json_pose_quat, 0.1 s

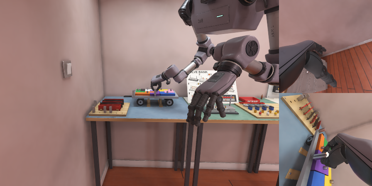R 133 -462 130, -18 -49 -85, 81 -57 16, 4, tips 15 32 124, 21 57 125, 5 45 62, -12 43 56, -28 40 51. L 340 301 222, -1 9 -100, -100 4 2, 96, tips 15 12 123, 26 -105 124, 5 -106 125, -16 -106 122, -40 -102 103. Base. Camera 702 661 415, -35 -90 -24, -93 36 0
{"right": {"position": [0.133, -0.462, 0.130], "rotation": [0.191, 0.863, 0.424, -0.195], "gripper": 0.004, "thumb": [0.015, 0.032, 0.124], "index": [0.021, 0.057, 0.125], "middle": [0.005, 0.045, 0.062], "ring": [-0.012, 0.043, 0.056], "little": [-0.028, 0.040, 0.051]}, "left": {"position": [0.340, 0.301, 0.222], "rotation": [0.027, -0.691, 0.721, 0.038], "gripper": 0.096, "thumb": [0.015, 0.012, 0.123], "index": [0.026, -0.105, 0.124], "middle": [0.005, -0.106, 0.125], "ring": [-0.016, -0.106, 0.122], "little": [-0.040, -0.102, 0.103]}, "base": [0.000, 0.000, 0.000]}

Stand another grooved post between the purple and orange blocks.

{"right": {"position": [0.133, -0.462, 0.128], "rotation": [0.190, 0.864, 0.424, -0.195], "gripper": 0.000, "thumb": [0.017, 0.040, 0.122], "index": [0.020, 0.049, 0.122], "little": [-0.027, 0.040, 0.051]}}
